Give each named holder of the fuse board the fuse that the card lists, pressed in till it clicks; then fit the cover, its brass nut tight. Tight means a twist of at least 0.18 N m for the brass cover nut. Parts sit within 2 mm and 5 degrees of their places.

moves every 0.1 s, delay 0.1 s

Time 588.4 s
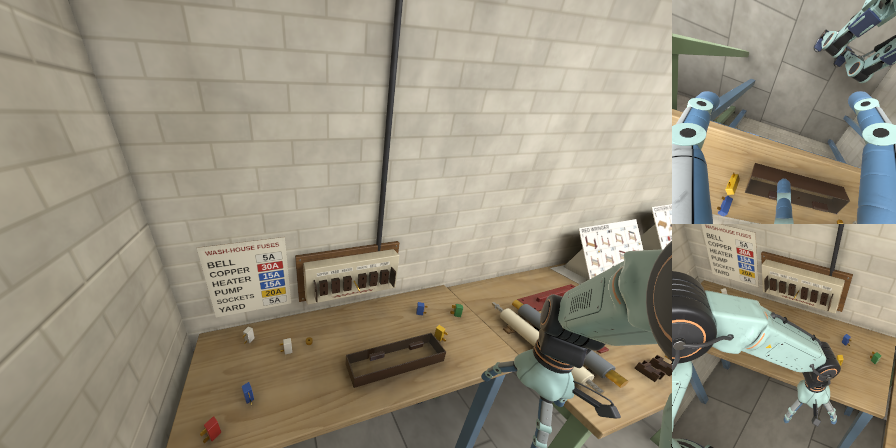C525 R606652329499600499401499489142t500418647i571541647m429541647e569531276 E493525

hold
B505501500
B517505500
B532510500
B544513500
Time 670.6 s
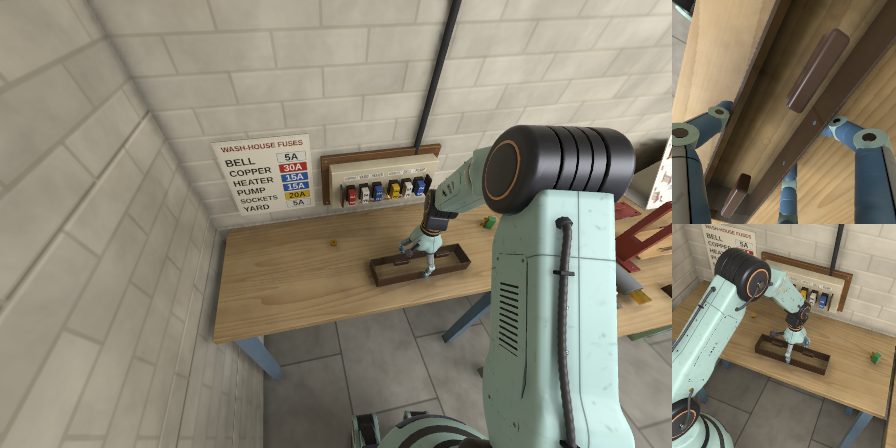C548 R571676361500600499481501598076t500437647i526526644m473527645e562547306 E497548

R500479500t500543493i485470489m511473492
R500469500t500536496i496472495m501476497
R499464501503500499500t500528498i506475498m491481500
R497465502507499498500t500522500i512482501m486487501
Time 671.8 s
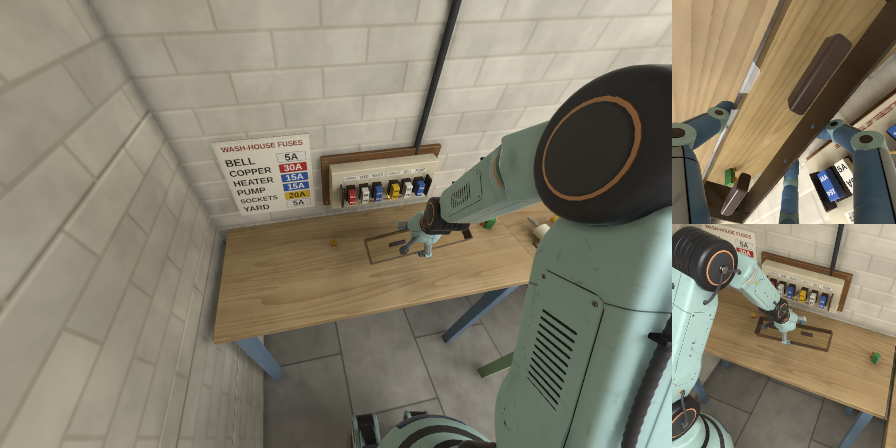C548 R564652369505585552476450583074t500437646i524527644m475526644e556528286 E497548

R490491508520498503500t500525499i498487498m501487499
R490491508521498504500t500521500i505488500m496489500
R490492508521498505500t500517500i508490501m492491501
R490491508520498506500t500514501i510492502m490493502
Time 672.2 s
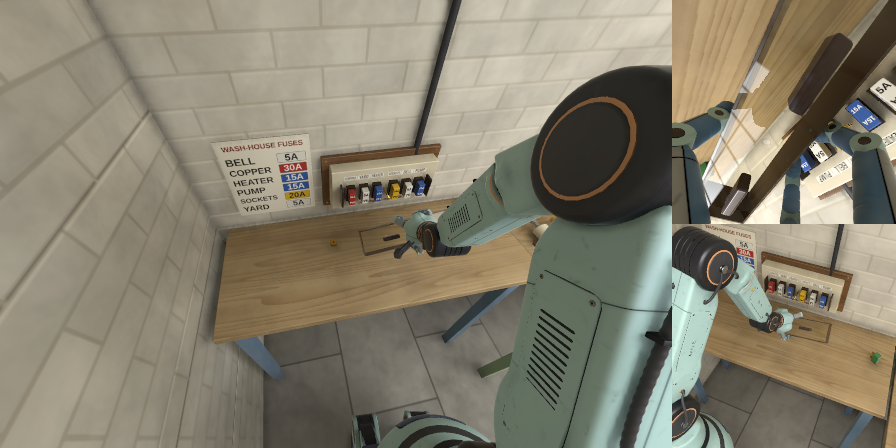C548 R560648373500565576477426564074t500437646i523527644m476527644e556528286 E497548

R491491509520497507500t500513501i512493502m488494502
R491492508520497508500t500511501i510494501m490494501
R491492508520497509500t500514501i501492500m499492500
R491492509521497509500t500520500i491489497m509489497
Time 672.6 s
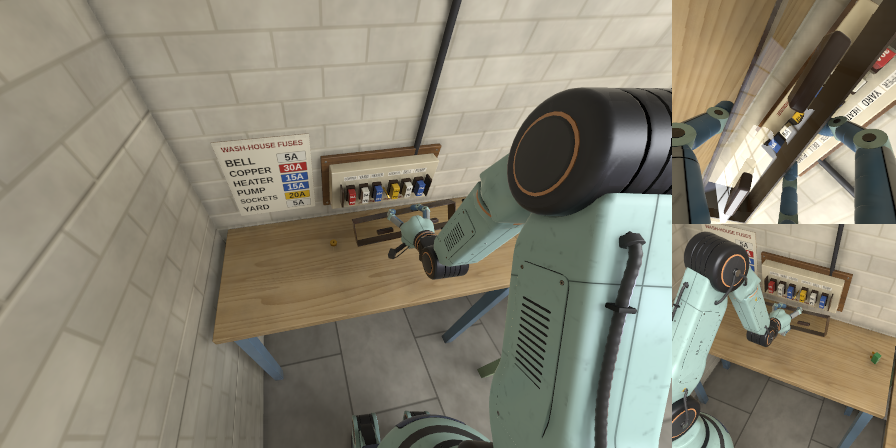C548 R555643377491540591484409539083t500436646i531527646m467528646e557534293 E497548

R491492510521497509500t500529498i479484492m521483492
R491493511519497509500t500537497i472480488m527480488
R492494514516496508500t500536496i480478490m519479491
R493496518512497505500t500530498i494480497m506481497
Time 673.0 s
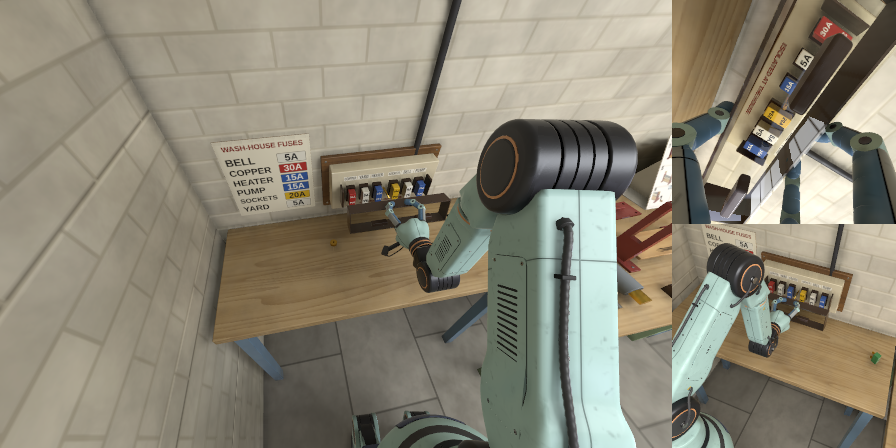C548 R551639382484511598496401511072t500437646i520527643m478527643e559545304 E497548

R494497522507499503500t500524499i504485500m497486500
R495498523503500501500t500520500i508488501m493489501
R496499518t500516501i511490502m490491502
R497500512t500514501i513492502m487493502
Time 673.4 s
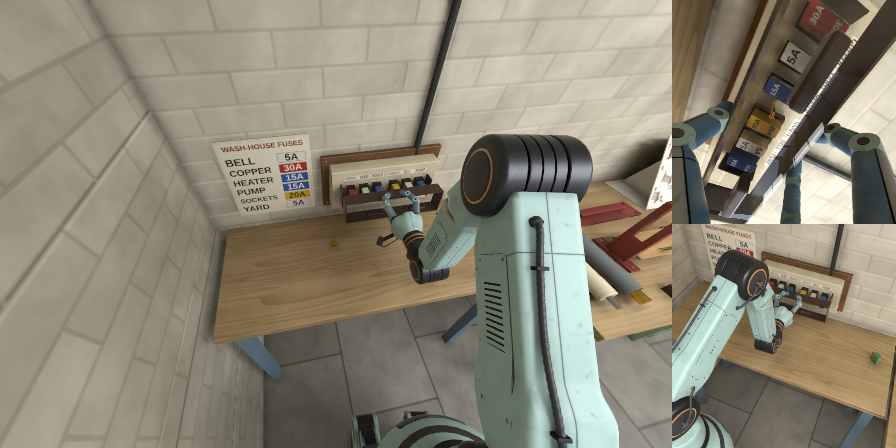C548 R549638391482502598500400501073t500437646i521527644m477527644e558552310 E497548

R499500506t500512501i513493502m487494502
Ri508494501m491495501
Rt500515501i498492499m502492499
Rt500523500i485487496m515486496
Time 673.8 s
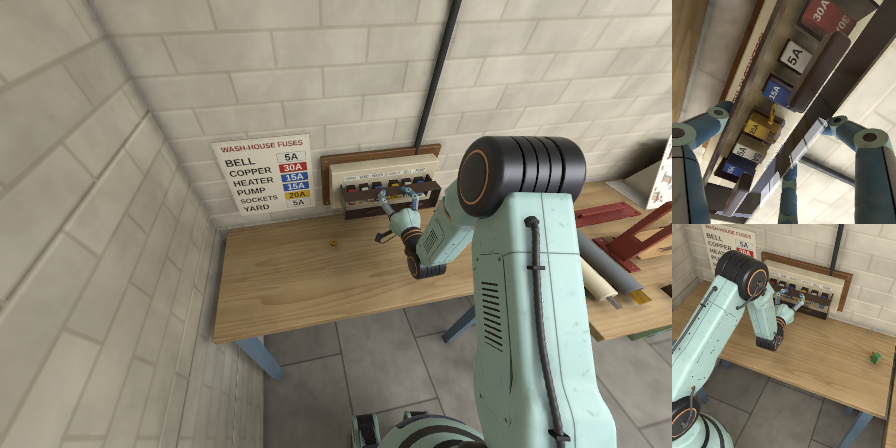C548 R548638394482502598499400502084t500436646i532527646m466528646e557552310 E497548

Rt500535497i473480488m528480489
R499500501501500501500t500540495i468477484m532477485
R499500502503499501500t500537496i477479489m521482490
R499500504504499502500t500531498i495484498m505484497
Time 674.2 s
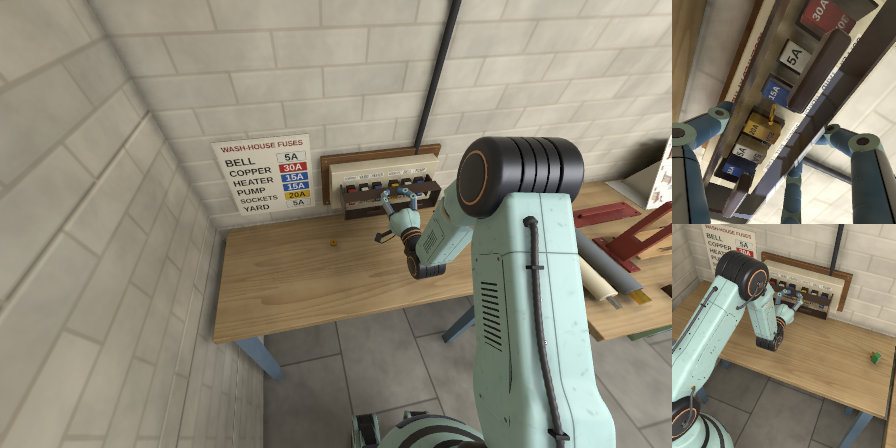C548 R548638394482501598500400501069t500437646i517527642m482527642e557553311 E497548

R499499505504500502500t500524500i508487502m492489502
R498500507503500501500t500519500i512489503m488491503
R498500509t500516501i515490503m485492503
R498500507501500500500t500513501i515491502m485493502
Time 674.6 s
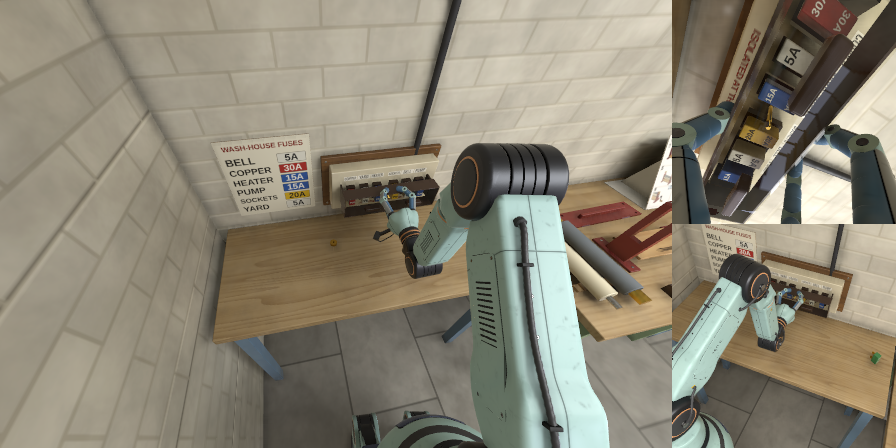C548 R548638397481495598502400496073t500437646i521528644m477528644e557556313 E497548

R499499505t500511501i511494501m489494501
Ri504495500m496494500
Rt500517500i493492498m507492498
Rt500526499i482486493m518487494
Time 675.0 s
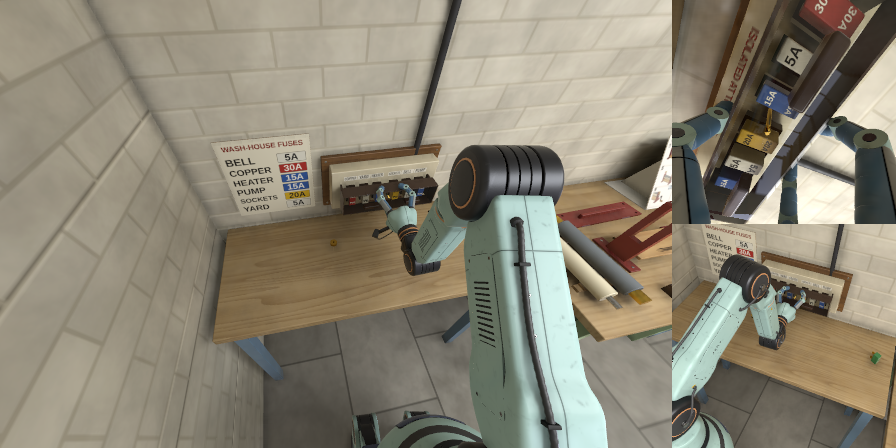C548 R547638398481495598502400495083t500436646i531527646m468528646e557557314 E497548

Rt500536496i471481487m528481488
R500499500t500534497i475482489m524482490
R500499501t500530498i489486496m511486496
R499499503t500524500i503489501m497489501
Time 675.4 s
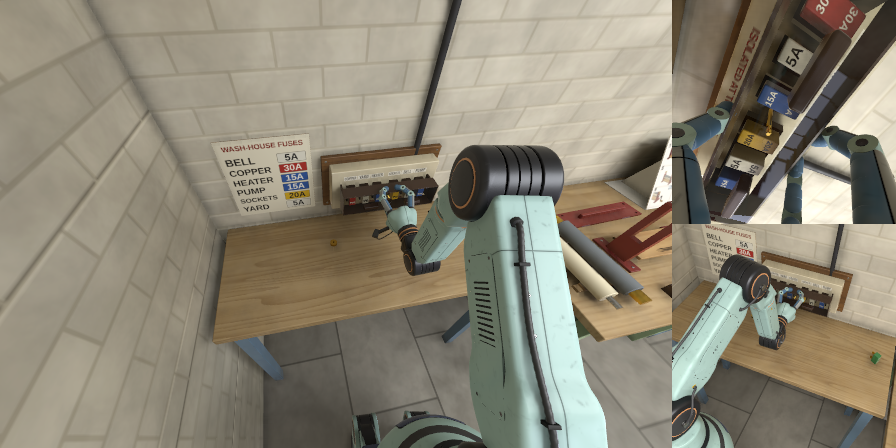C548 R547638398481495598502400495069t500437646i516527642m481527642e557557313 E497548

R499499506t500519500i509491502m492492502
R498499508t500515501i511493503m489493503
R498499509t500513501i513494503m487494503
R498499508t500511501i512495502m487495502
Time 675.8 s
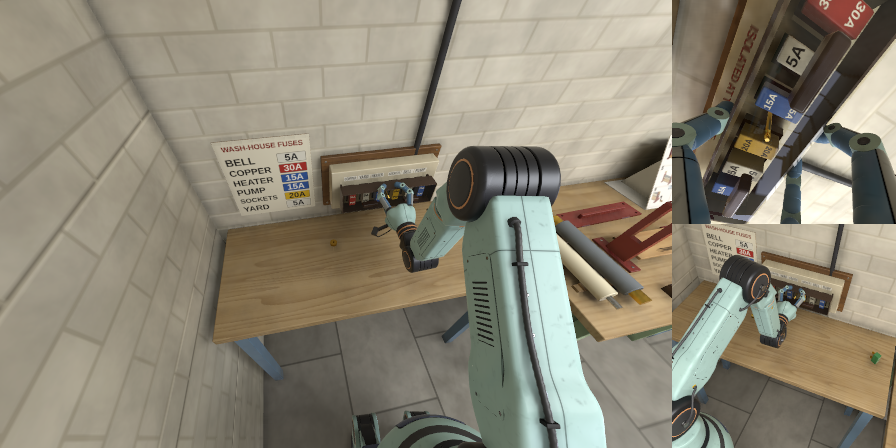C548 R547638401481495598502400495075t500437646i523528644m475528645e557558314 E497548

R499499508t500509501i510496501m490496501
R499499508t500511501i503494500m498495500
R499499506t500516501i492492498m508492498
R499499504t500526499i480487493m520487493
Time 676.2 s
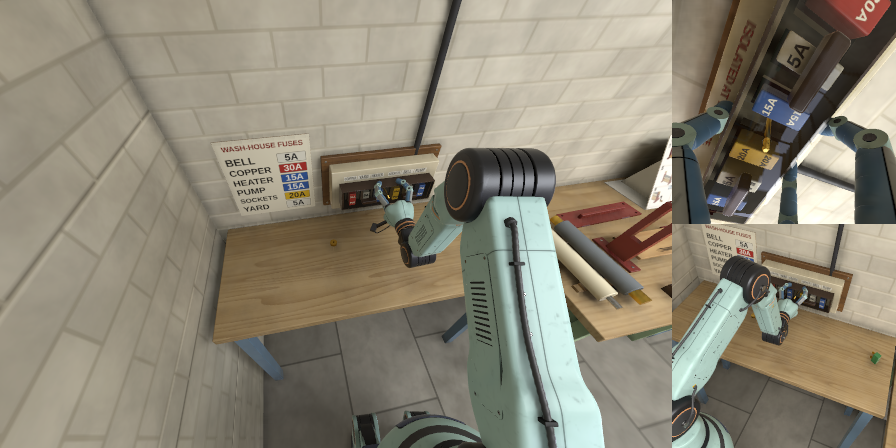C548 R546638405481495598502400495083t500436646i531527646m467528646e556559314 E497548

Rt500536497i469481486m531481487
Rt500534497i475482488m525482489
Rt500529498i491486496m509486496
Rt500523500i506490502m494490502
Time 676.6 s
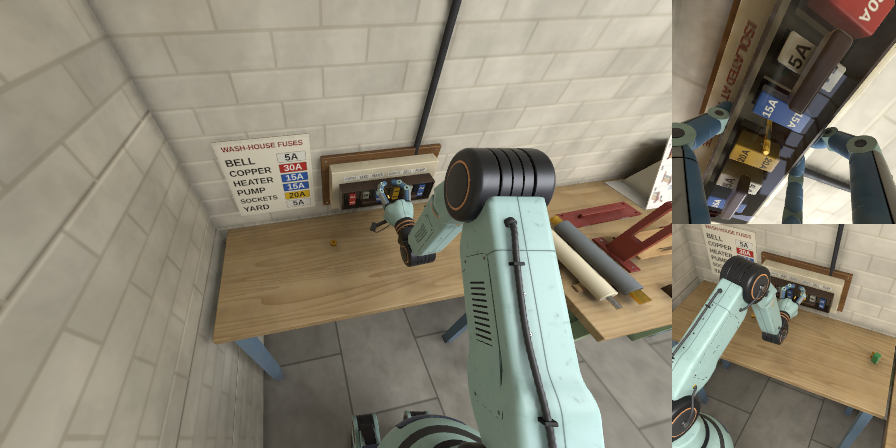C548 R546638405481496598502400496068t500437646i515527641m484527642e556559315 E497548

R499499501t500515501i504497502m496498502
Rt500505500i501497500m499497500
Rt500499500i499500499m501500499
Rt500497500i501500499m499500499
R500500500500500500500t500496500i503502500m497502500
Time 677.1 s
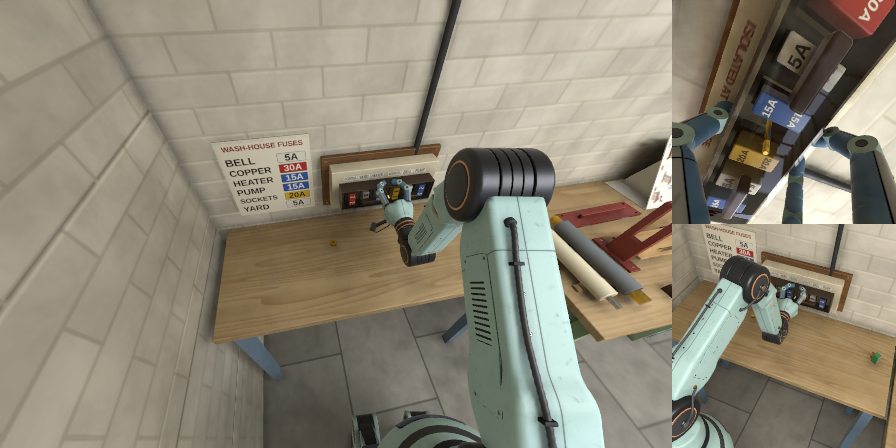C548 R546638405481495598502400496071t500435645i516528642m482528643e556559315 E497548

R500500500499500500500t500488500i530513503m470510503
Rt500480499i540513504m461512504
R500500500498500500500t500486501i536510503m465509503
R500500500497501499500t500497501i522502501m479501500
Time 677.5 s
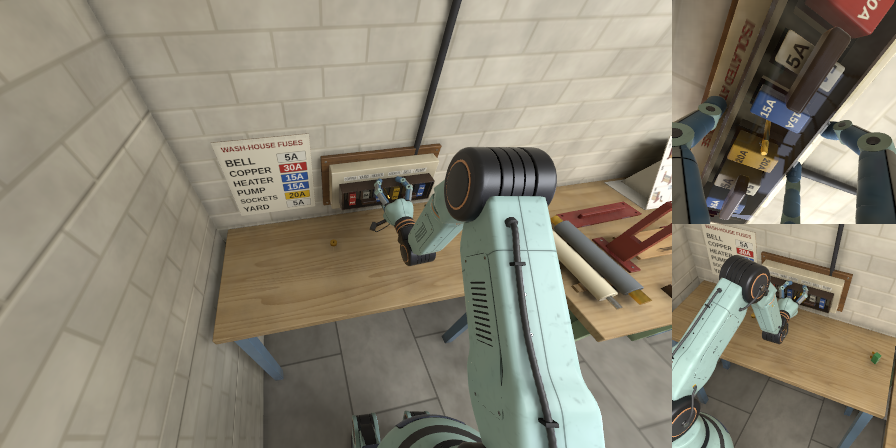C548 R546638405481496598502400496108t500422645i538537646m460536646e556558314 E497548

R500499500497501499500t500508502i511497500m490498500
R500500500497500499500t500511501i505496500
Rt500509500m498499500
Ri501499500
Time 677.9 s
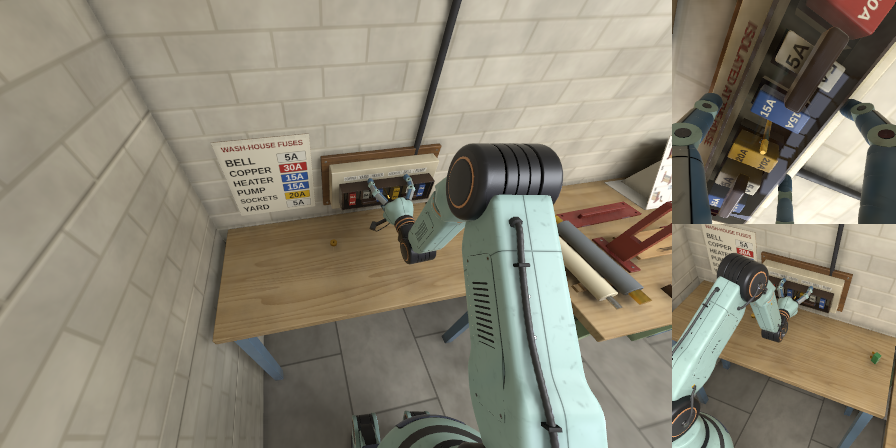C548 R546638405482500598501400501131t500423647i561537647m438537647e556556313 E497548

hold
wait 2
R500499499
R500500497
R501500494
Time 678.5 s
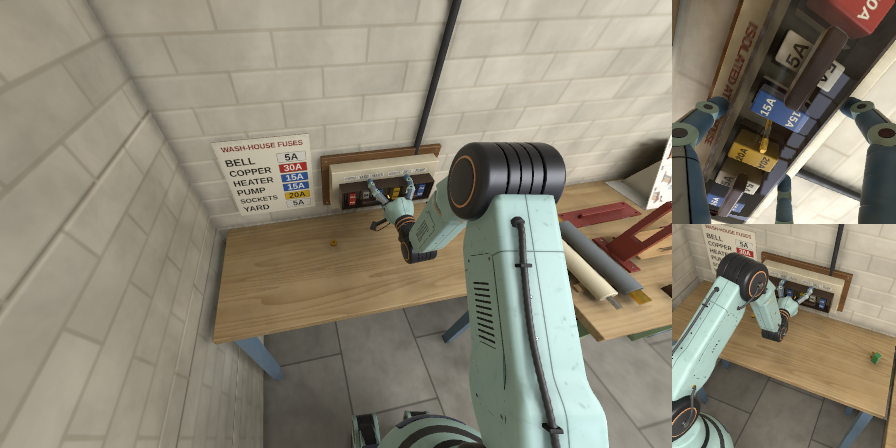C548 R546638405482501598500400501128t500428647i562536647m438536647e556556313 E497548

R503500487
R504500480
R505500474
R506500469500500499500t500505500i496497500m504497500
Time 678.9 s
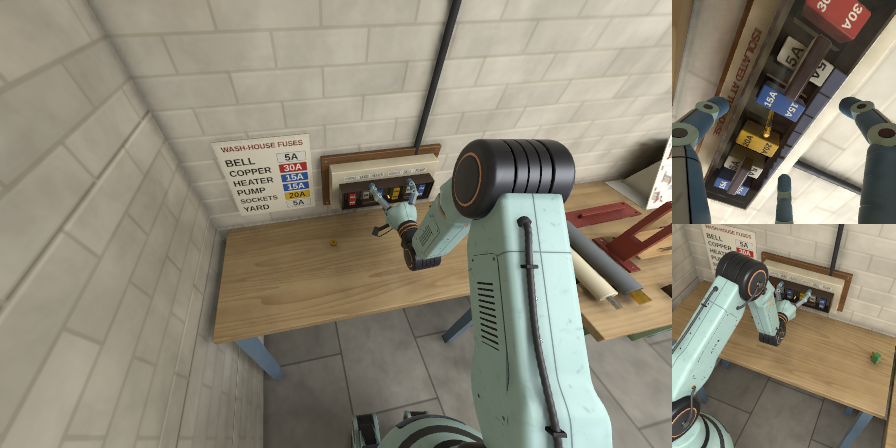C548 R547638398482501598500400501128t500428647i562536647m438536647e556554312 E497548

R505501465498500497500t500511500i490494500m509494500
R502502465496500494500i490494500m509494500
R494504475492498488500t500508500i490494500m510494500
R486507485487496481500t500505500i490494500m510494500
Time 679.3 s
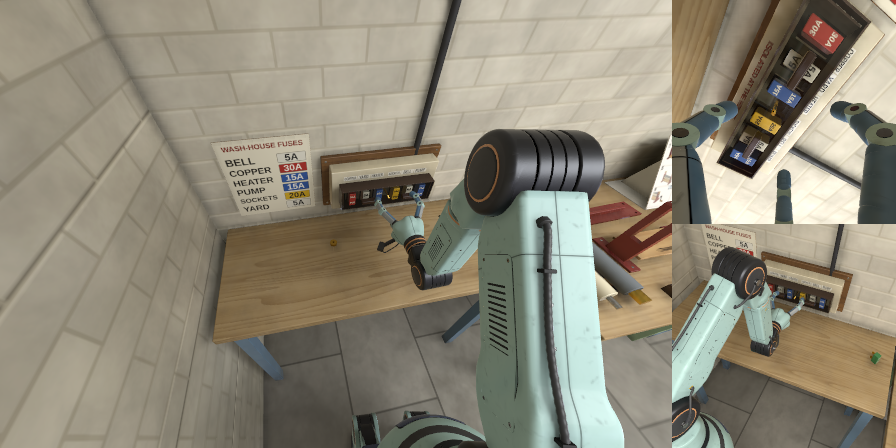C548 R548638384482507598493400506107t500438647i553531647m446531647e558549308 E497548

R481509491484495477500t500504500i490494500m510494500
R480509493484493476500t500505500i490494500m510494500
R480509493484491477500t500507500i490494500m510494500
R481508494485491477500t500509500i490494500m510494500
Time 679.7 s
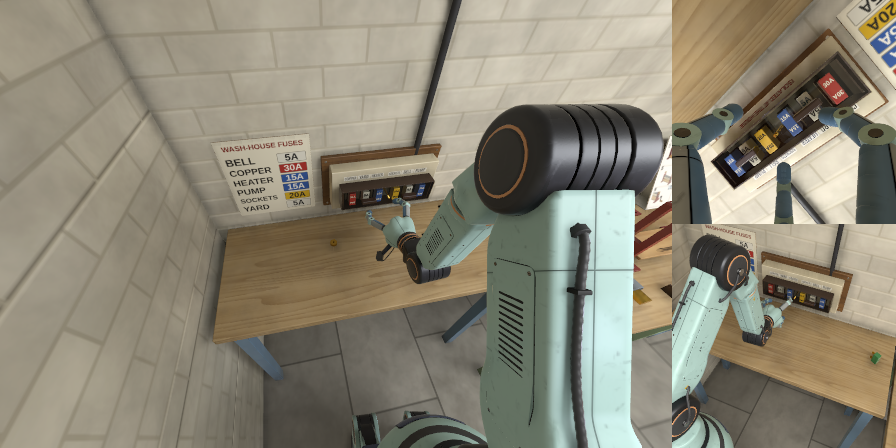C548 R541643380480535592460412525086t500444647i541524647m458524647e554539299 E497548

R480508494485489478500t500509500i490494500m511494500
R479509495485488479500t500511500i490494500m511494500
R480509497486487479500t500512500i495497500m505497500
R480509498486485480500t500512500i496497500m504498500
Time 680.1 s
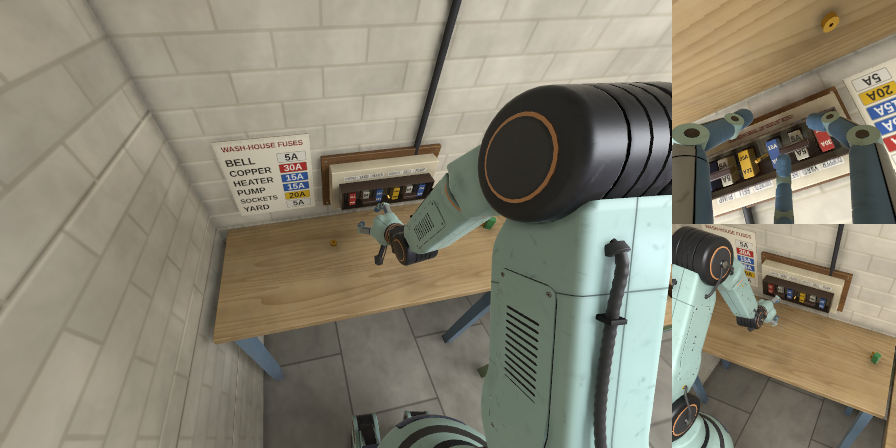C548 R532648377481560578430436532059t500456647i530517647m470517647e549532291 E497548

R479510499485484480500t500502499i498499499m503499499
R478510500485484481500t500508498i487493496m513493496
R477510502485483483500t500505500i499500500m501499500
R478511504485482483500t500511498i488493496m511493496
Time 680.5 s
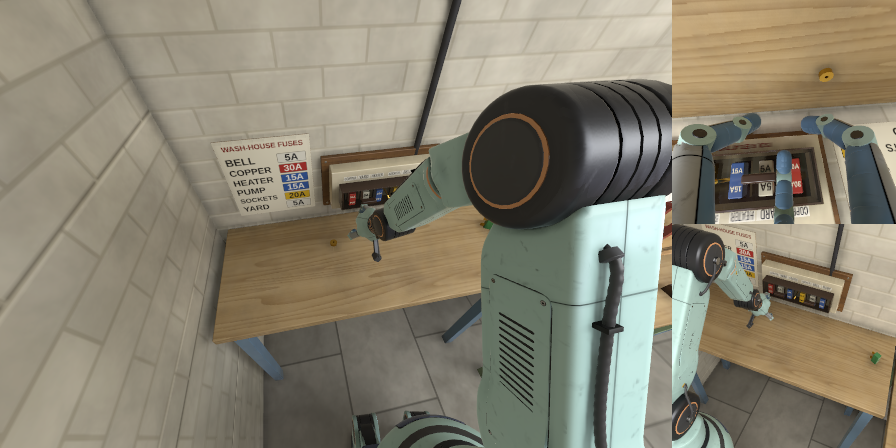C548 R523652376484579559409465523042t500466646i523513645m478513645e544531290 E497548

R478511505484481484500t500502501i505503502m495503502
R475511505484481486500m495503501
R475510506484481488500
R477511507484480488500
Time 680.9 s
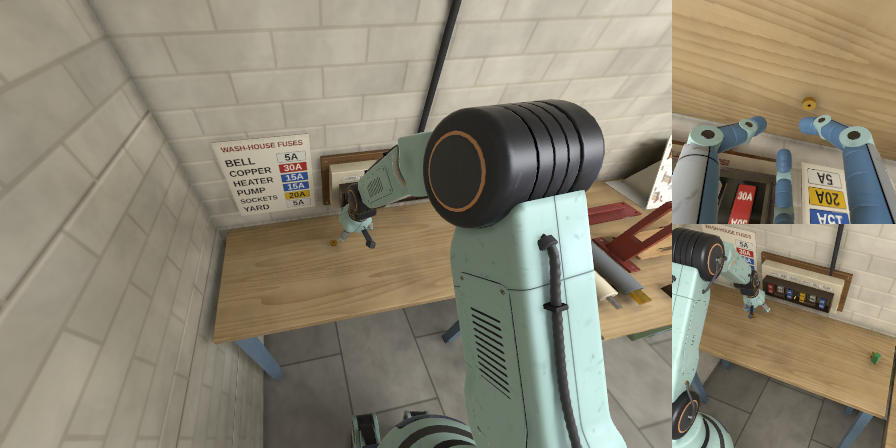C548 R513657378491593535401490500042t500470646i525514646m475514646e539537295 E497548

R477512507484480490500t500499500
R478513507484481491500
R483518505488485494500
R489524504492490497500
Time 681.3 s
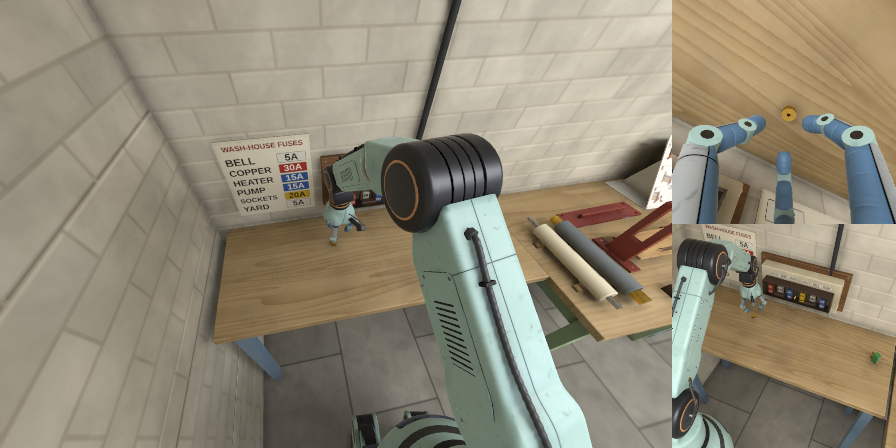C548 R503663380498599510404501472046t500469647i527515647m473516646e531550305 E497548

R495522502
R499517501
R500509500
R500504500500500500500
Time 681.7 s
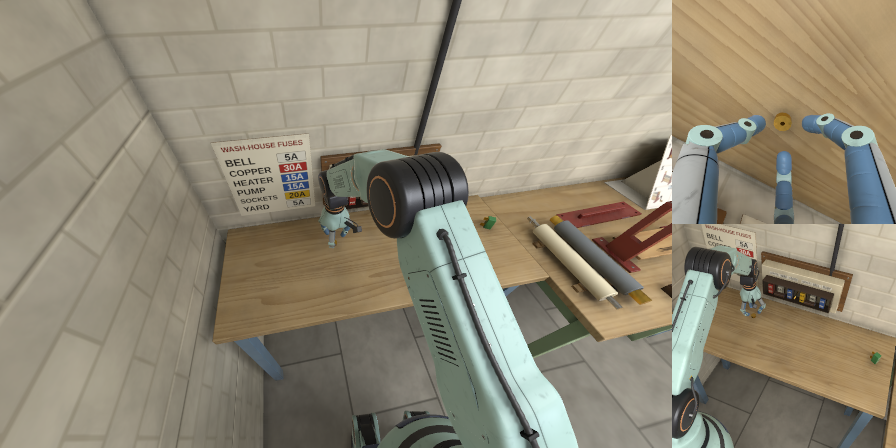C548 R502671381499600505406501466046t500469647i527515647m473516646e528559311 E497548

hold
hold
R499505502
R498512503
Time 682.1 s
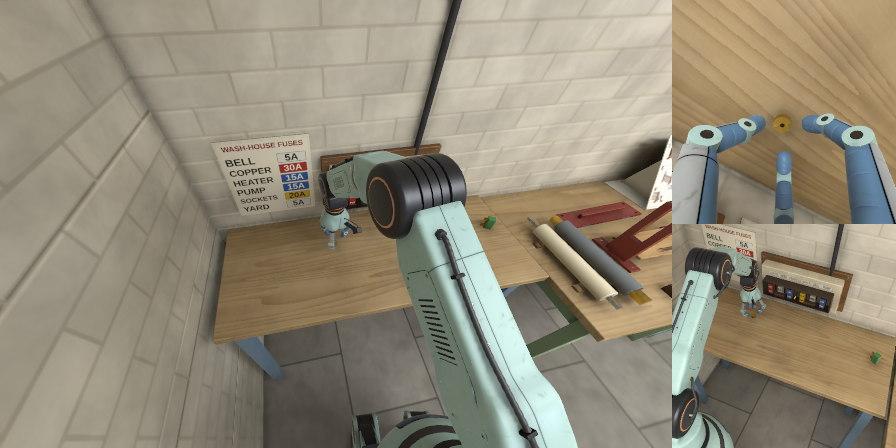C548 R501672381499600505406501466046t500469647i527515647m473516646e528560311 E497548

R498517503
R499517503t500506500i495497500m505497500
R500514502t500512500i489494500m510494500
R500509501t500512500i489494500
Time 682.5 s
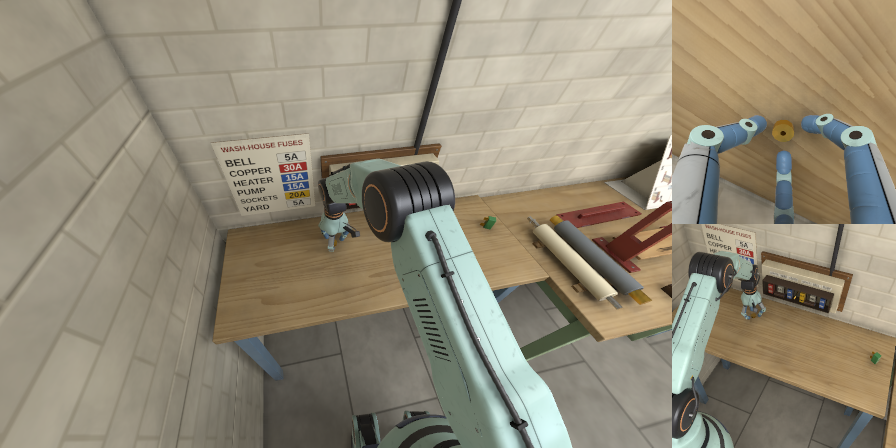C548 R501678382499600505406501466045t500470647i526515647m474515646e527565313 E497548

R500504501i496497499m507496500
R500501500t500508497i489493495m510494496
Rt500518490i477486485m523487486
Rt500527483i466480474m533481474
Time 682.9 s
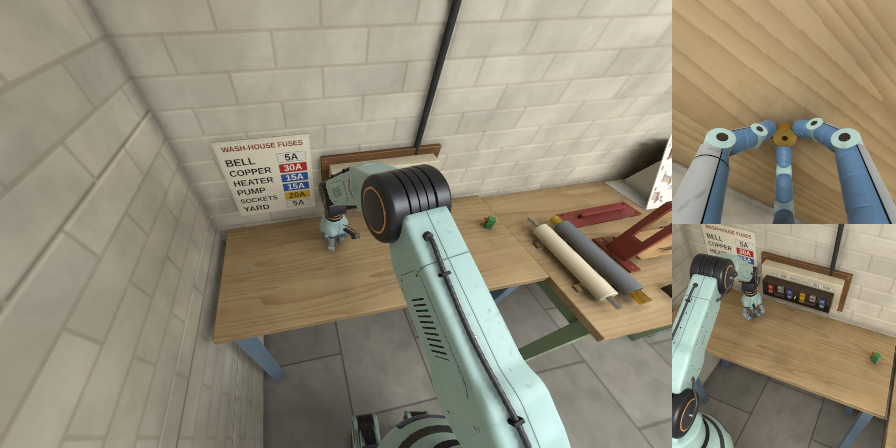C548 R501681383499600505406501466021t500482646i516509646m484509646e527566314 E497548

Rt500528482i465480471m534481472
R500496500t500527483m533482474
R500490500t500524485i467481473m530486478
R500479500t500517491i474480481m525497487
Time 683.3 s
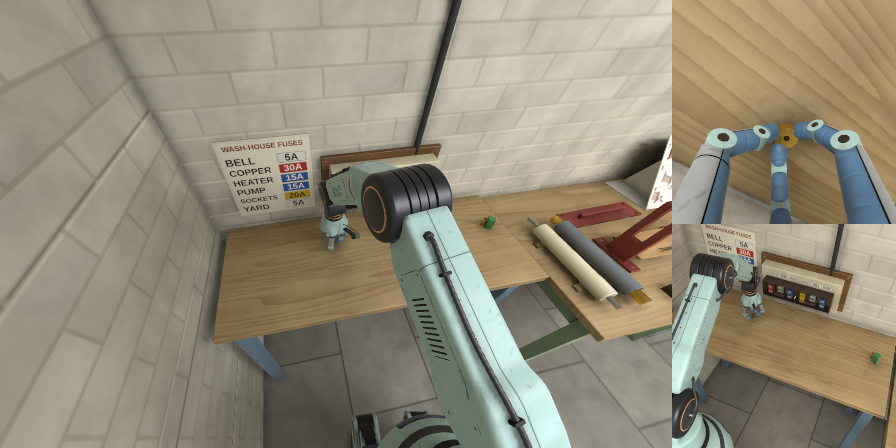C548 R501680383499600505406501466016t500486644i514514646m485499643e527566314 E497548

R500471500501499500500t500515492i477473479m524506490
R504468500504497500500i479470480m525507490
R509471499507493501500i478470479m526508489
R516479498511489502500
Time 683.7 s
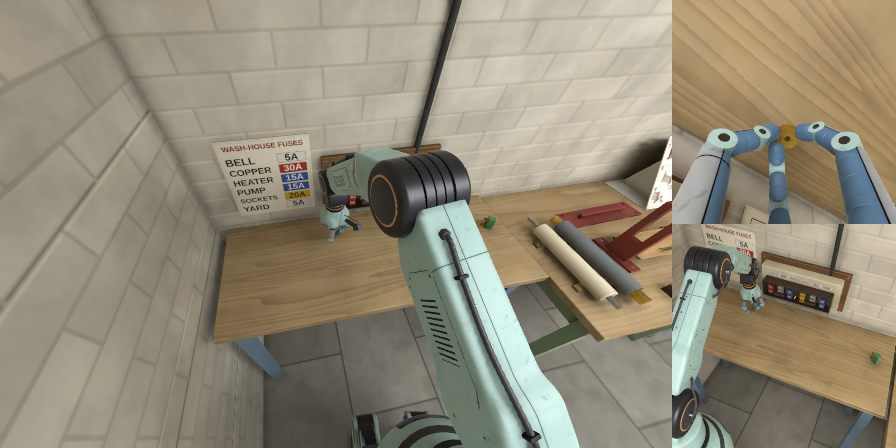C548 R502668383498600509407502463017t500486644i516513647m486500643e528558310 E497548

R520487497516486502500i470476476m524504489
R522489497518484501500i464483475m517495491
R522490496519484500500t500511494i458494475m510486492
R523490497520485499500i463500483m506479491
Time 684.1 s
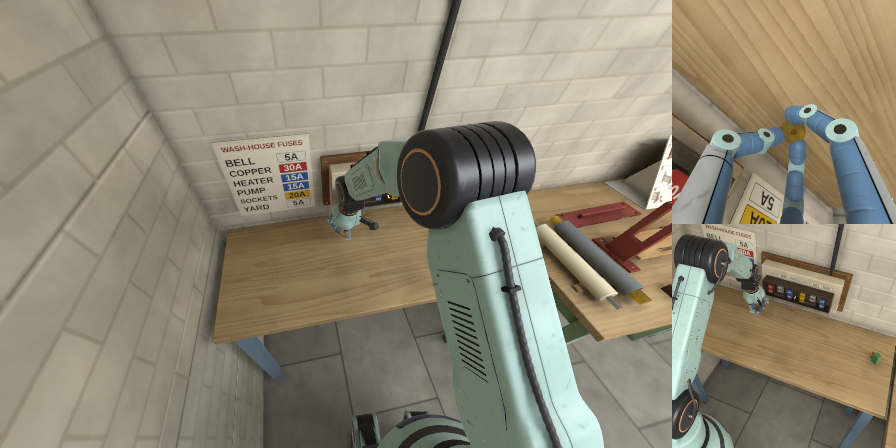C548 R510661382492595531417511445019t500493641i527493645m501517640e535545302 E497548

R523490497520485498500t500502499i479510495
R522491497519486498500t500485509i507514508m486503508
R522492497520487497500i506514508
R523491498520488496500
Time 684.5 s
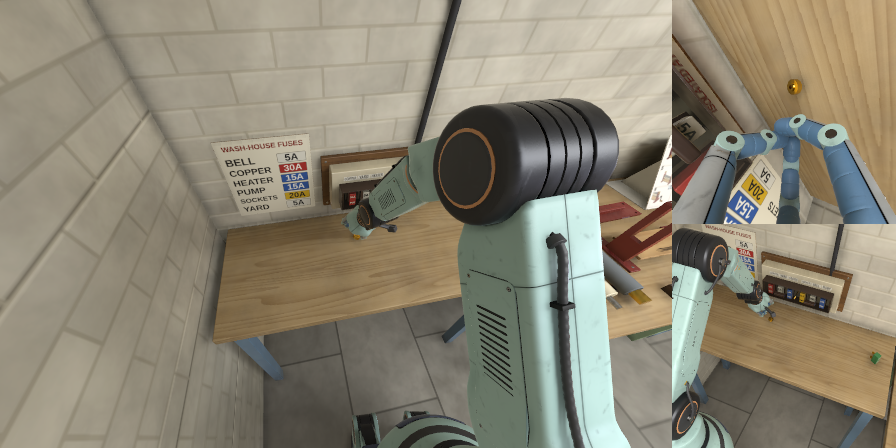C548 R520657381485582555431531435004t500494642i513495642m498509641e541537296 E497548

R524491498521489495500i500509502m492498503
R519492498518492496500
R510496499510496498500
hold
